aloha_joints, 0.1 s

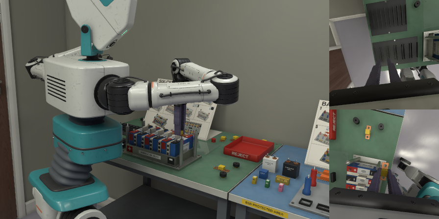R joints 96 39 -84 118 -82 97 -31, 376 -131 988, 0 -1 -100, -94 -35 0, 21. L joints 123 95 -101 122 -80 110 47, 300 431 1027, 0 0 -100, 30 -95 0, 22. Torso joints 359. Base. Camera -478 -1123 1399, 60 76 -24, 79 -61 3
[2.152, 1.654, -1.754, 2.134, -1.394, 1.928, 0.818, 0.17, 1.671, 0.673, -1.469, 2.054, -1.427, 1.684, -0.534, 0.16, 0.359, 0.000, 0.000, 0.000]

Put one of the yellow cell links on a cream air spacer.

[2.152, 1.654, -1.754, 2.133, -1.393, 1.928, 0.817, 0.17, 1.664, 0.512, -1.474, 1.981, -1.434, 1.669, -0.421, 0.00, 0.359, 0.000, 0.000, 0.000]
